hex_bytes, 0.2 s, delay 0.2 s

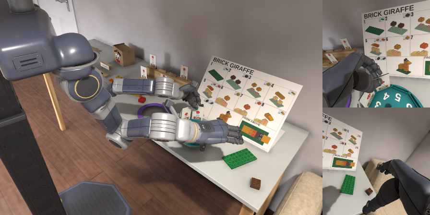R 191 512 537, 41 87 27, 88 -45 12, 96, tips 15 -12 123, 21 106 124, 4 106 125, -13 107 122, -28 104 102. L 163 578 833, 50 87 2, -29 19 -94, 5, tips 15 -36 124, 24 -57 125, 7 -55 126, -10 -43 55, -22 -42 51. Camera 710, 1 58 82, 100 -1 0

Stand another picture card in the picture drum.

8008008008008008000008008008008008008008008008008008008008008008007046B06FE7C580384FCAF8008008008007F07FF800800800801818822800800800
